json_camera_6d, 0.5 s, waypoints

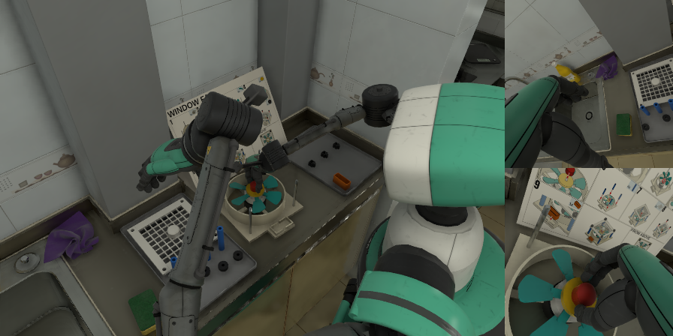R 7 49 1182, -1 74 67, -36 -63 69, 32, tips 13 23 125, 23 70 125, 6 70 125, -10 43 56, -22 41 51. L -112 38 648, 0 73 69, 87 34 -36, 96, tips 15 12 123, 21 -106 124, 4 -106 125, -13 -107 122, -28 -104 102. Base. Camera 1719, 1 -73 -69
{"right": {"position": [0.007, 0.049, 1.182], "rotation": [-0.933, 0.236, -0.272, -0.360, -0.630, 0.688], "gripper": 0.032, "thumb": [0.013, 0.023, 0.125], "index": [0.023, 0.070, 0.125], "middle": [0.006, 0.070, 0.125], "ring": [-0.010, 0.043, 0.056], "little": [-0.022, 0.041, 0.051]}, "left": {"position": [-0.112, 0.038, 0.648], "rotation": [0.492, -0.597, 0.634, 0.870, 0.341, -0.356], "gripper": 0.096, "thumb": [0.015, 0.012, 0.123], "index": [0.021, -0.106, 0.124], "middle": [0.004, -0.106, 0.125], "ring": [-0.013, -0.107, 0.122], "little": [-0.028, -0.104, 0.102]}, "base": [0.000, 0.000, 0.000]}

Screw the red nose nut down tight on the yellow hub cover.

{"right": {"position": [0.009, 0.049, 1.181], "rotation": [-0.192, 0.663, -0.723, -0.981, -0.133, 0.138], "gripper": 0.035, "thumb": [0.014, 0.022, 0.125], "index": [0.023, 0.071, 0.125], "middle": [0.006, 0.072, 0.125], "ring": [-0.010, 0.040, 0.063], "little": [-0.021, 0.040, 0.056]}, "left": {"position": [-0.111, 0.037, 0.648], "rotation": [0.493, -0.596, 0.634, 0.870, 0.341, -0.355], "gripper": 0.096, "thumb": [0.015, 0.012, 0.123], "index": [0.021, -0.106, 0.124], "middle": [0.004, -0.106, 0.125], "ring": [-0.013, -0.107, 0.122], "little": [-0.028, -0.104, 0.102]}, "base": [0.000, 0.000, 0.000]}
